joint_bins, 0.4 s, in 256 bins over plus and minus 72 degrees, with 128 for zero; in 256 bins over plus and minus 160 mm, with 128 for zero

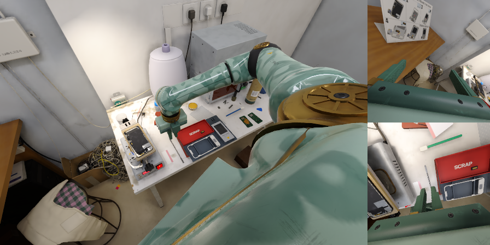R joints 71 58 -96 108 92 -82 -84, 398 -295 101, 0 0 -100, -32 -95 0, 13. L joints -7 116 -82 135 -59 -86 28, 239 457 247, 91 -6 -41, 10 -93 36, 110. Torso joints 376. Base. Head -46 51. Camera 105 -55 656, 43 -45 -78, -72 -69 0

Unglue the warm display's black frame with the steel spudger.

117 121 127 114 117 141 120 31 128 128 128 128 128 128 128 255 128 128 128 128 128 128
